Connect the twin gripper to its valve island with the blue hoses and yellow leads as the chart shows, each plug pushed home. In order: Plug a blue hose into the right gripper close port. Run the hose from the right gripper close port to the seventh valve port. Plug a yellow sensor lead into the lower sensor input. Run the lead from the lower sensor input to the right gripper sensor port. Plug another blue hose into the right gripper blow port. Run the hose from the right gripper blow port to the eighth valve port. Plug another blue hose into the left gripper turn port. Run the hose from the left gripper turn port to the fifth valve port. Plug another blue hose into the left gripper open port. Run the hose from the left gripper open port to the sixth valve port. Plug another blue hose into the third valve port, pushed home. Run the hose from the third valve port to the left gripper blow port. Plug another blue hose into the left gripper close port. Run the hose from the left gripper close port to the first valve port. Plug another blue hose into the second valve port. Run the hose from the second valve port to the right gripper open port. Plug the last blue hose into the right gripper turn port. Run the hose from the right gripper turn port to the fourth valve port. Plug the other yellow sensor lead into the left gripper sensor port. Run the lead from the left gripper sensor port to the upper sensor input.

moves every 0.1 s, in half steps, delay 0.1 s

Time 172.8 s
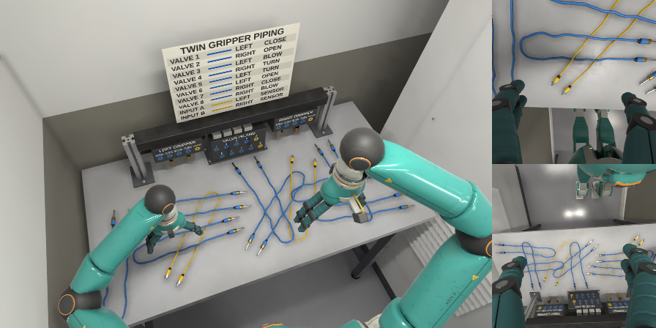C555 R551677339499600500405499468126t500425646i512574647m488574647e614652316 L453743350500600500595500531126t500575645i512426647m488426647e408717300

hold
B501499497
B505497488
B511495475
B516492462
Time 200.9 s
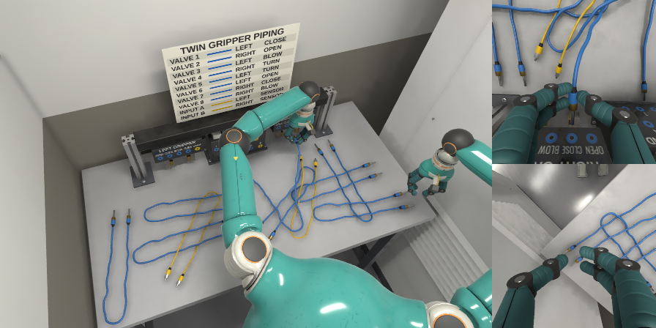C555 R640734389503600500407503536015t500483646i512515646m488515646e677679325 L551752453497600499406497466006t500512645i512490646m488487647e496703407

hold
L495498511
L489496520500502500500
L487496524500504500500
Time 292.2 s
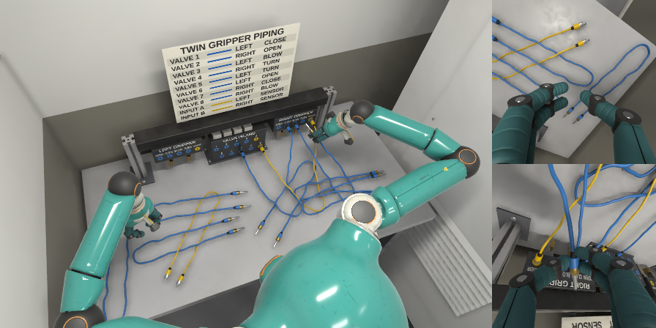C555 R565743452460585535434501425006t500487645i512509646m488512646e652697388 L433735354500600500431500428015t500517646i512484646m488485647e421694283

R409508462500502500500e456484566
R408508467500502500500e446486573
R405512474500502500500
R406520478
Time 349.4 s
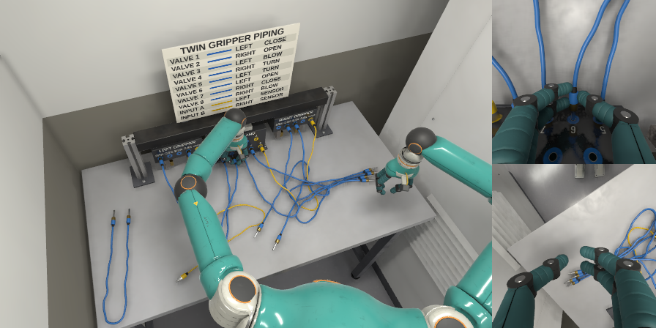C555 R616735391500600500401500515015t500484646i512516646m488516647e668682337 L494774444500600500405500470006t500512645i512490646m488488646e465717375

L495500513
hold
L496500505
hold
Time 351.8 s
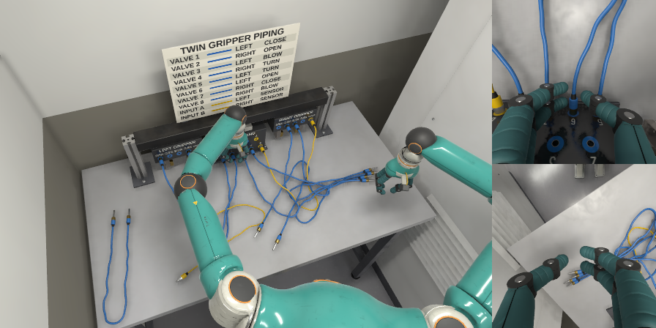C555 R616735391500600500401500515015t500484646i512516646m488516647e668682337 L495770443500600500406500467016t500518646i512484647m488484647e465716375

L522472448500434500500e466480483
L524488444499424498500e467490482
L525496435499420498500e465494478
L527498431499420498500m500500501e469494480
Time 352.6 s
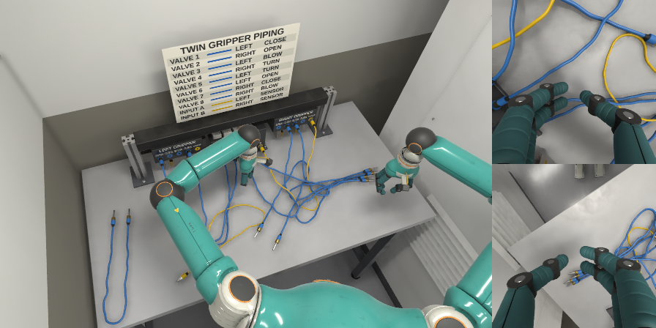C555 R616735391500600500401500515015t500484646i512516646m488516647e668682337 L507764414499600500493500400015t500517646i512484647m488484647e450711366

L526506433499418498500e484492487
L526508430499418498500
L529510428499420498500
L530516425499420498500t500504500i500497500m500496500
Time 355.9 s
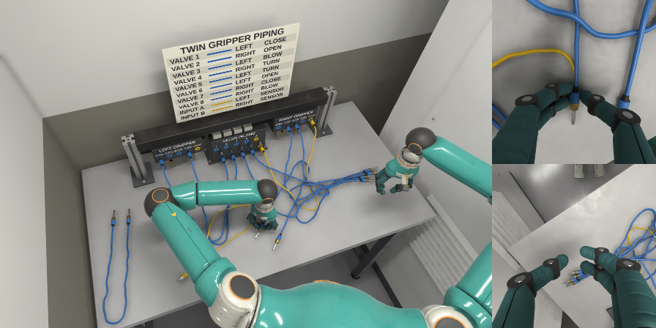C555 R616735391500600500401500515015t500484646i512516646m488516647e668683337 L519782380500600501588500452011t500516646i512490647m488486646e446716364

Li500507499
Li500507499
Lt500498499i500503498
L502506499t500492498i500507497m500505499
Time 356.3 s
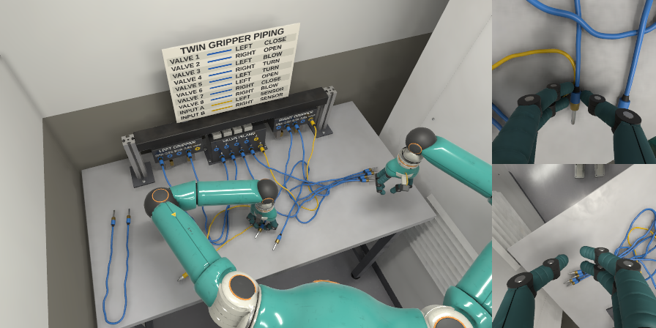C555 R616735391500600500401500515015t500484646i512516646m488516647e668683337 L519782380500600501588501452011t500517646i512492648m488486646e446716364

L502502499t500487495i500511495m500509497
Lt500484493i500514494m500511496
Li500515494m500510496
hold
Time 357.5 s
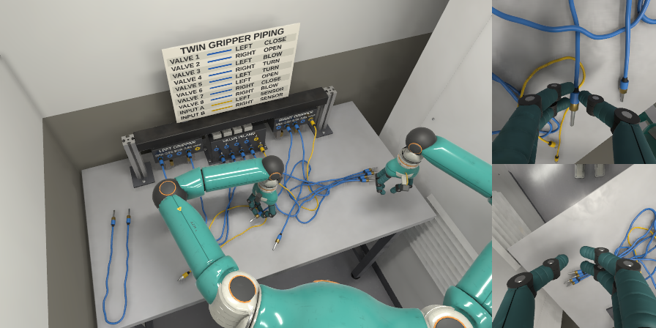C555 R616735391500600500401500515015t500484646i512516646m488516647e668683337 L517768388488599488569500428006t500514645i512493648m488488646e454711369

L489472547491562519500e544452520
L488474545494562516500e542440514
L488480545496564515500e533450508
L488482545499564513500e517472503
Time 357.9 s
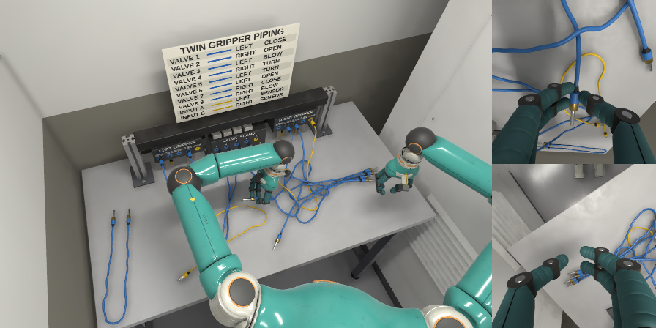C555 R616736391500600500401500515015t500484646i512516646m488516647e668683337 L514762398470595490530500405006t500514645i512493648m488488646e463703374

L486488546501562509500e504486499
L485490548502562506500
L485492548502562506500
L486492549502564506500
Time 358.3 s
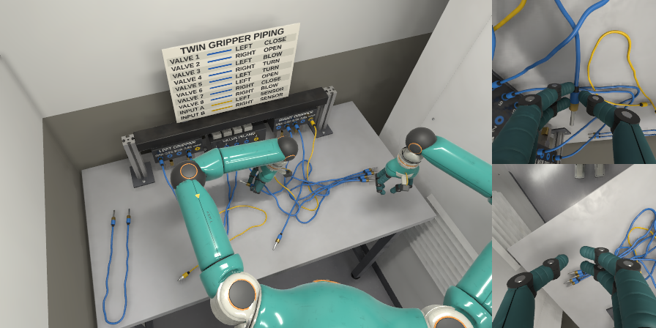C555 R616736391500600500401500515015t500484646i512516646m488516647e668683337 L510759409463593506484500401006t500514645i512493648m488488646e465698374

L483492552503564505500
L481492556503562505500
L480492561503562505500
L479490567503558505500
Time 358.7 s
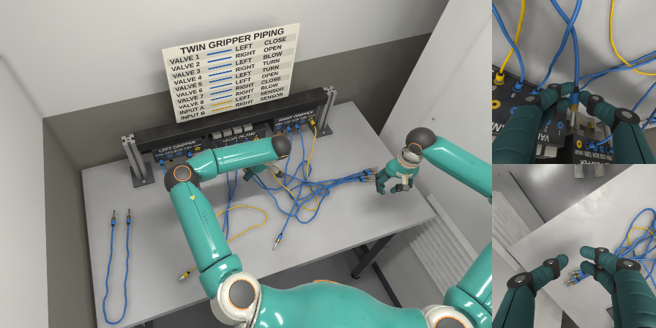C555 R616735391500600500401500515015t500484646i512516646m488516647e668683337 L507757421467591525441500420006t500514645i512493648m488488646e461698372

L475490569506552505500
L480492561505532504500
L484494546503512500500
L494502526491508494500
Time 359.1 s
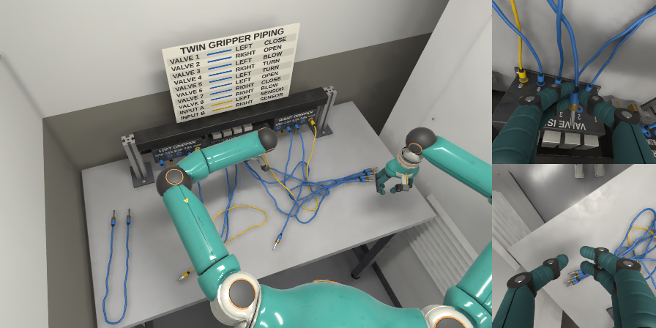C555 R616735391500600500401500515015t500484646i512516646m488516647e668683337 L502755436475589538416500446006t500514645i512493648m488488646e457699370

L500512510476510487500
L502518503466514483500
L501522502461516479500
L502520503458516478500
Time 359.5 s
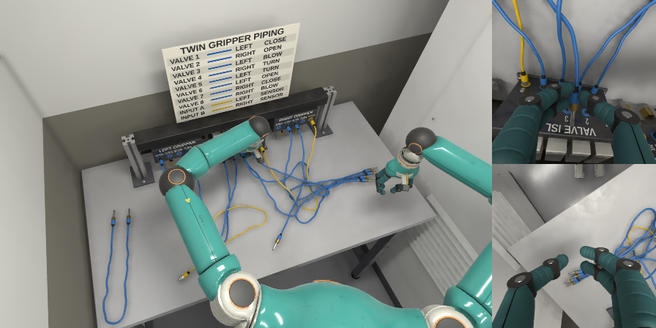C555 R616735391500600500401500515015t500484646i512516646m488516647e668683337 L502757439485596525412499452006t500514645i512493648m488488646e459700371

L500518503461514479500
L501510502476510487500
L500504500
hold
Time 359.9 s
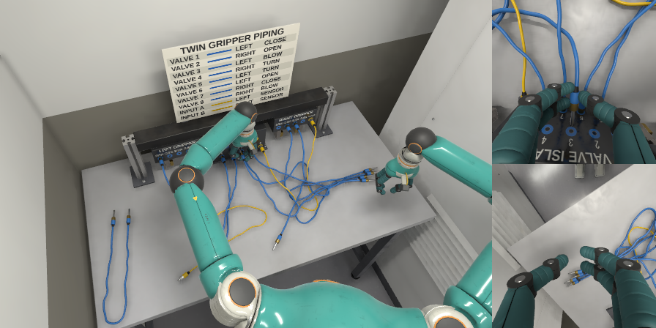C555 R616736391500600500401500515015t500484646i512516646m488516647e668683337 L503760439500600501408500461006t500514645i512493648m488488646e464705375

hold
hold
L496500508496500498500
L492500513492502499500
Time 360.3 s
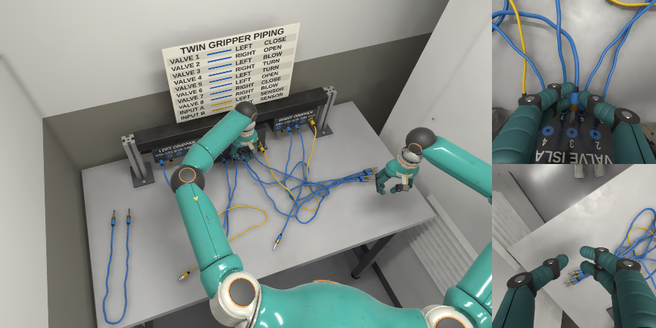C555 R616735391500600500401500515015t500484646i512516646m488516647e668683337 L503760439500600500408500462006t500514645i512493648m488488646e465705375

L490498514492504499500
L493498515493504497500
L494500512
L495504511497500500500
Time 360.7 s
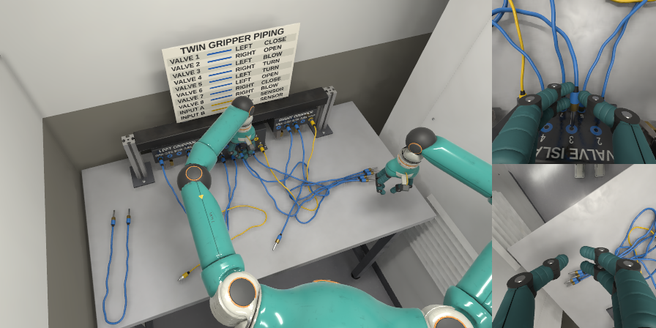C555 R616735391500600500401500515015t500484646i512516646m488516647e668683337 L501760442502600494407500464006t500514645i512493648m488488646e470706377

L494506509
L497506510
L497502507
L497500507
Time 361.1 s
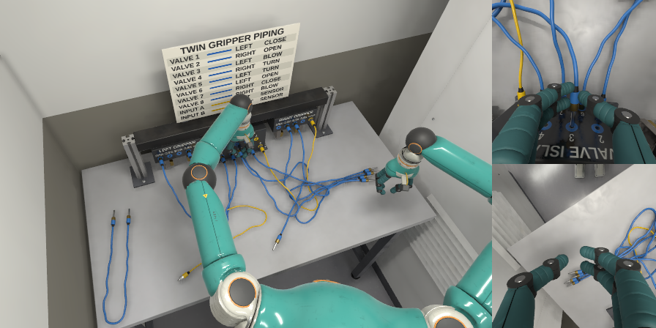C555 R616735391500600500401500515015t500484646i512516646m488516647e668683337 L500761444502600493407500463006t500514645i512493648m488488646e473707378

L498500504
hold
hold
L498500504
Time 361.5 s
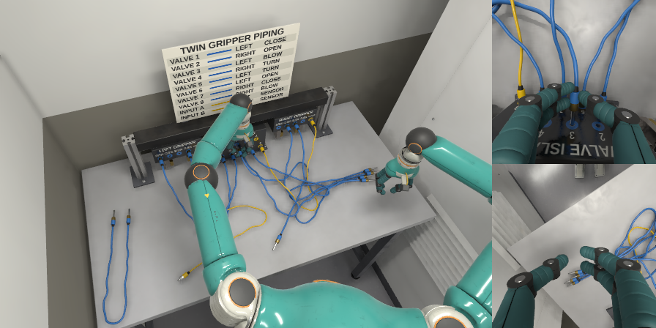C555 R616735391500600500401500515015t500484646i512516646m488516647e668683337 L500761444502600494407500464006t500514645i512493648m488488646e473707378

L496500508
L495500511
L495500511
L495500513
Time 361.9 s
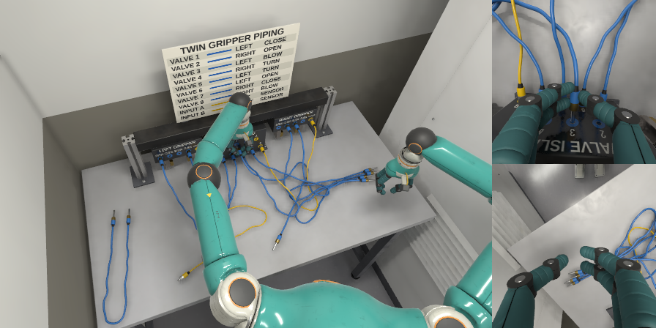C555 R616735391500600500401500515015t500484646i512516646m488516647e668683337 L500761445502600493407500464006t500514645i512493648m488488646e475707379

L493500517
hold
hold
hold
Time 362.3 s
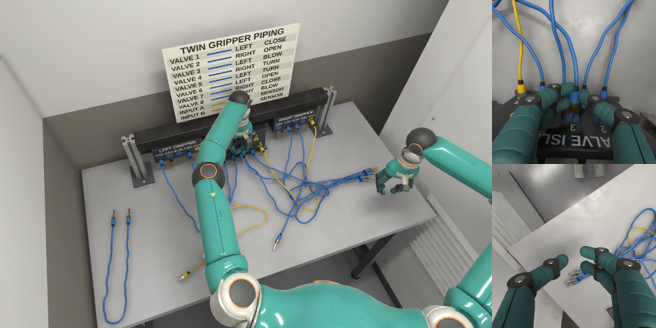C555 R616735391500600500401500515015t500484646i512516646m488516647e668683337 L499761447502600493407500464006t500514645i512493648m488489646e478707380

hold
L495504511t500483492i500516492m500512495
L493504515t500475486i500523487m500518491
L489504520t500474486m500519491
L489504523i500524487
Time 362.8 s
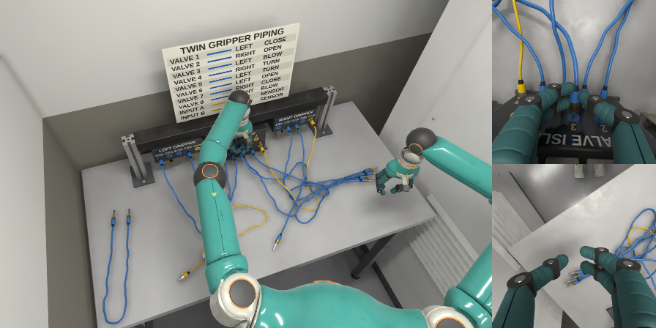C555 R616735391500600500401500515015t500484646i512516646m488516647e668683337 L499761448502600493407500464005t500514645i512493647m488489646e479707380

L487506526t500474486
L487506526
L489506520
hold
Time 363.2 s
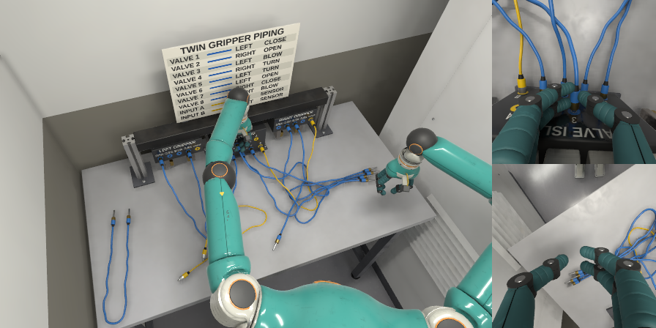C555 R616735390500600500401500515015t500484646i512516646m488516647e668683337 L498760450502600494407500464005t500513645i512493647m488490645e485708381

hold
hold
L495504506t500474486i500523487
L499500498t500481490i500515491m500512494
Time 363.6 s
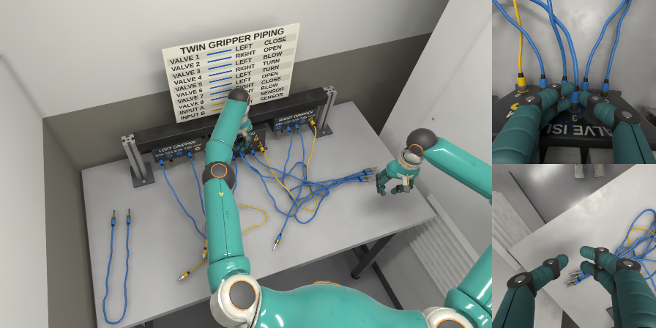C555 R616735390500600500401500515015t500484646i512516646m488516647e668683337 L498760450502600495407500465004t500514645i512493647m488490645e483708381

L500500497t500494498i500501497m500501499
L500500497t500504501i500491500m500494501
Lt500505501i500490500m500493501
Lt500506501i500490501m500494501
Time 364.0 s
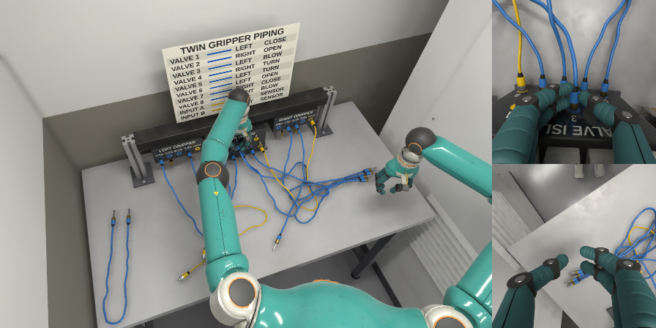C555 R616735391500600500401500515015t500484646i512516646m488516647e668683337 L498760450501600495407500464008t500514645i512490646m488487646e481707381

Li500495500m500495500
Lt500501500
hold
Lt500499500i500501500
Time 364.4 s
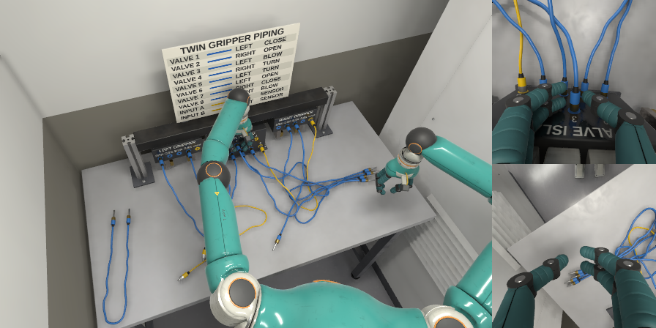C555 R616735391500600500401500515015t500484646i512516646m488516647e668683337 L498760450502600494407500464020t500519646i512482646m488481646e482707381

L500502500500500500500i500500501
L499500496507502503500i500500501m500499501
L497500492513502505500i500500499
Li500500499m500501500
L500500497503500500500
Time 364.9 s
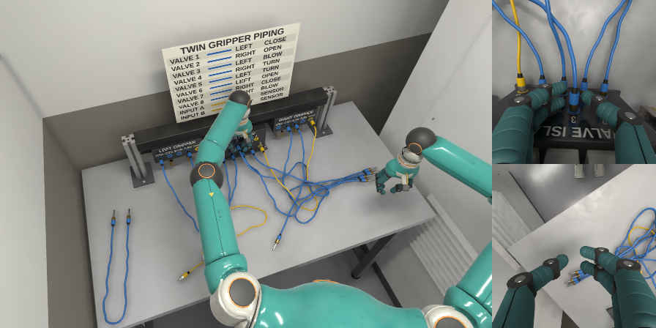C555 R616735391500600500401500515015t500484646i512516646m488516647e668683337 L498761449500600499406500465020t500519646i512482647m488480647e475707379

hold
Lt500495500i500504500m500505500
Lm500505500
Lt500495500i500504500m500505500
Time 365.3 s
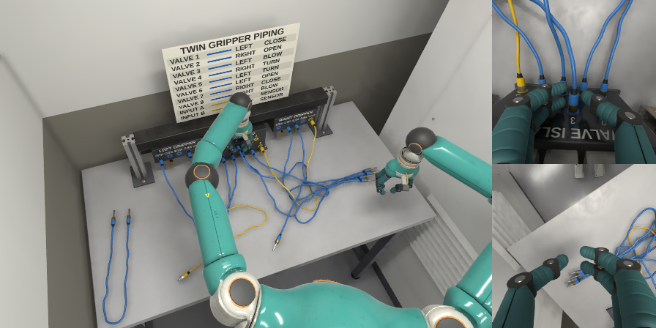C555 R616736391500600500401500515015t500484646i512516646m488516647e668683337 L498761449499600501406500465018t500518646i512483646m488482647e474707378

Lt500495500i500504500m500505500
Lt500499500i500504500m500501500
Li500504500
Li500504500
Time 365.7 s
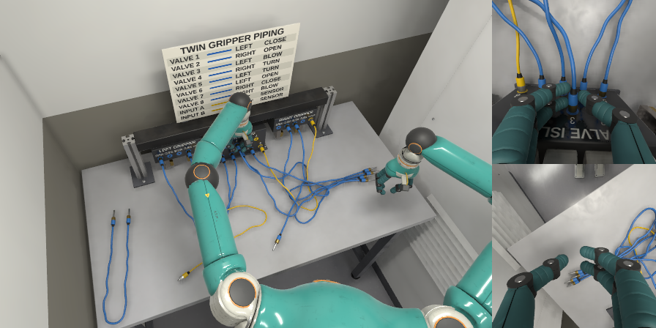C555 R616735391500600500401500515015t500484646i512516646m488516647e668683337 L498760449500600501406500465009t500514646i512488646m488486647e474707378

Li500505500
Lt500496499i500501500m500503499
Lt500490496i500505497m500508497
Lt500484493i500510495m500512495
Lt500483492i500511495m500513495
hold
Lt500485493
hold
Lt500478488i500516492m500518492
L497502502500502500500t500473485i500520490m500522490
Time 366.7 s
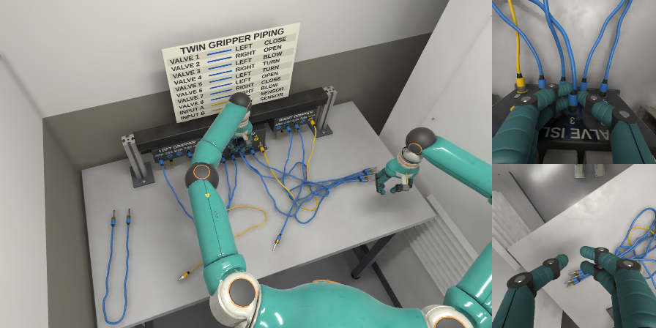C555 R616735391500600500401500515015t500484646i512516646m488516647e668683337 L498761449500600501406500465006t500512645i512491646m488487646e474707378

L496502505
L496502508t500474485i500520490
L495502513500500500500
L493502517
